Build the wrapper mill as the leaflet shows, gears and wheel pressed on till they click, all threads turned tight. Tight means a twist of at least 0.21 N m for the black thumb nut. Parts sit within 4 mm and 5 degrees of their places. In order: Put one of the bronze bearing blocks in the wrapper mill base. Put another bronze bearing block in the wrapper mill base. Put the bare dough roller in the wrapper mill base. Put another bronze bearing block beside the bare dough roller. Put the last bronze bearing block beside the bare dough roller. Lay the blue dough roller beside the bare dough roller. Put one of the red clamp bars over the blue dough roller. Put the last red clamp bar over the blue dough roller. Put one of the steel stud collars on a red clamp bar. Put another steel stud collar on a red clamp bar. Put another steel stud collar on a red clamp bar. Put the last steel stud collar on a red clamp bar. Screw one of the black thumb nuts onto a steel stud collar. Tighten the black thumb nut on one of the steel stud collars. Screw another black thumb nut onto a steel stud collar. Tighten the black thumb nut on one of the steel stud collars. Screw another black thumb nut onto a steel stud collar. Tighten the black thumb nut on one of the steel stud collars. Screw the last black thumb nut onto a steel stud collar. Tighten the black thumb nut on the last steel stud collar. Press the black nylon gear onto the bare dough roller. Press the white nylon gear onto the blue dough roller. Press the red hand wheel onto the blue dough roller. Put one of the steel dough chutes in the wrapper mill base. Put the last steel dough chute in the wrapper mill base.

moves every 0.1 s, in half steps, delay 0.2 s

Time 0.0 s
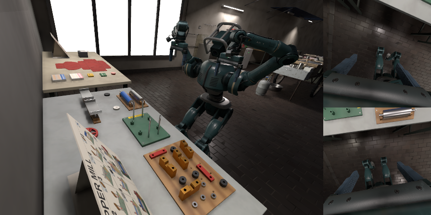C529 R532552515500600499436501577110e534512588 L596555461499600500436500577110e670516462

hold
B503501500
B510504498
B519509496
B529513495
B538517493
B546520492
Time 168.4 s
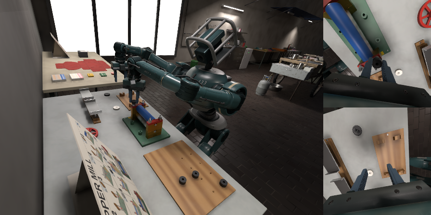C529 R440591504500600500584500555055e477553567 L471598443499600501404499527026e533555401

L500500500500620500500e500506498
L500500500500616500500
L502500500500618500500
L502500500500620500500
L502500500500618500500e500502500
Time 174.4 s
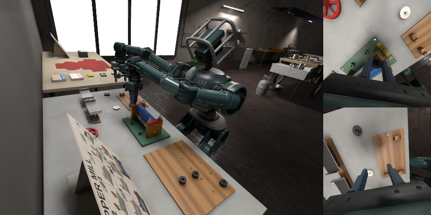C529 R440591504500600500584500555055e477553567 L471598443499600501545499589027e532559401

L502500498498616502500e500498498
L500500498500616502500
L500500498500618502500
L500500498498616502500
L500500498498618502500e498500500
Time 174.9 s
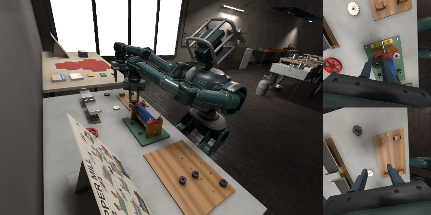C529 R440591504500600500584500555055e477553567 L471598443499600501600501498027e532560401

L500500498500618502500
L500500498500618502500
L500500498500618502500e500502498
L498500498500618502500
L498500498500612502500
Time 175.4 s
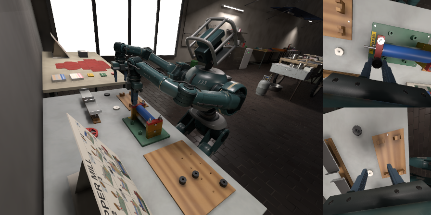C529 R440591504500600500584500555055e477552567 L472598443500600501542501409027e531562401

L498500500500566502500
L498500500500522502500
hold
hold
L498500500500450500510e502492500
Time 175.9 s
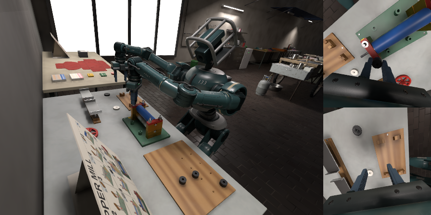C529 R440591504500600500584500555055e477553567 L472598443499600501479500402027e531562401

L498500500500400500509
L500500500500384500500
L500500500502382500500e504496496
L500500500500382500500
L500500500500382500500
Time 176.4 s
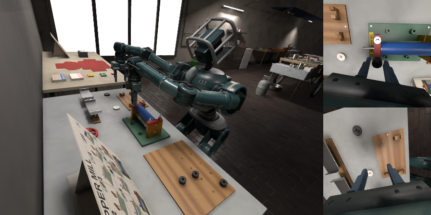C529 R440591504500600500584500555055e477553567 L471598443499600501547501412036e531561401

L500500500500384500500
L500500500500384500500e502492500
L500500500500380500500
L500500500502382500500
L500500500502380498500e502494500
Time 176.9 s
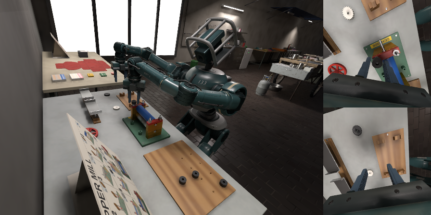C529 R440591504500600500584500555055e477553567 L471598443499600500600501504036e532560401

L500500500500382498500
L500500502500382500500
L500500500500384500500e504494498
L500500498500382500500
L500500500502382500500
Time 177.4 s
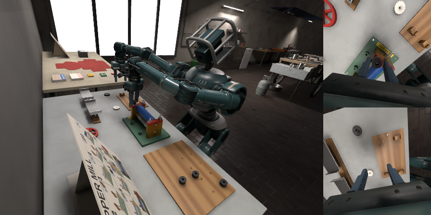C529 R440591504500600500584500555055e477553567 L471598443499600501539500592036e532559401

L500500500502382500500e500492500
L500500500500384498500
L500500500500380500500
L500500502500382500500e504490500
L500500500500382500500
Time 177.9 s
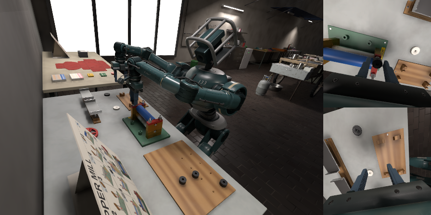C529 R440591504500600500584500555055e477553567 L471598443499600501434499575036e532557401

L500500500500380500500
L500500500502382500500e504490498
L500500500502390500500
L500500500500430500500
hold
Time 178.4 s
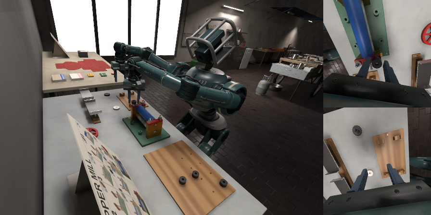C529 R440591504500600500584500555055e477553567 L471598443499600501403499474036e533555401

hold
hold
L502500500500546500464
L500500500500592500500
L500500500500608500500e498506500
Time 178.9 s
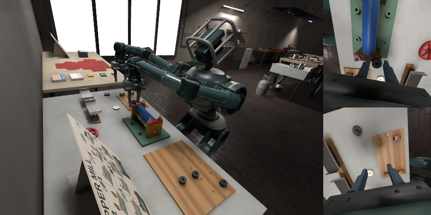C529 R440591504500600500584500555055e477553567 L471598443499600501409499459036e533554401

L500500500500608500500
L500500500500610500500
L500500500500610500500
L500500500500608500500e500502500
L500500500500608502500
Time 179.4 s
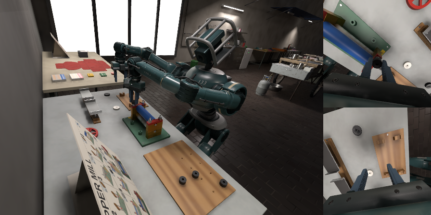C529 R440591504500600500584500555055e477553567 L471598443499600501418499557026e533557401

L500500500500610502500
L500500500500610500500
L502500500500608500500e500502500
L502500500500610500500
L502500500500610500500
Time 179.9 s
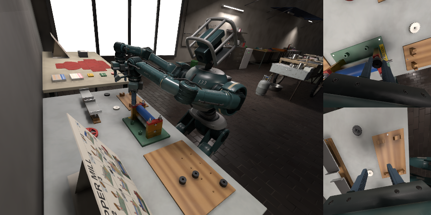C529 R440591504500600500584500555055e477552567 L471598443499600501506499600026e532559401

L500500500500608500500
L500500498500610502500e500500498
L500500498500610502500
L500500498498610502500
L500500498498608502500
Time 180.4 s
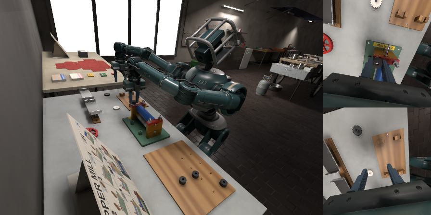C529 R440591504500600500584500555055e477553567 L471598443500600501589500545026e532560401

L500500498500608502500e500500498
L500500498500604502500
L500500498500582502500
L500500498500558502500
L500500498500548502500
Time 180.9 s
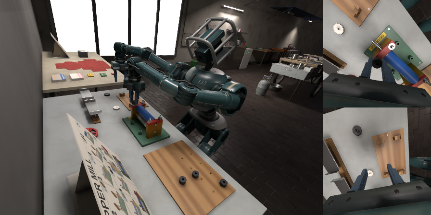C529 R440591504500600500584500555055e477553567 L471598443500600501586500449026e532561401

L500500498500544502500
L500500498500544502500
L500500498500546500500
L500500498500546500500e502496498
L500500498500546500500
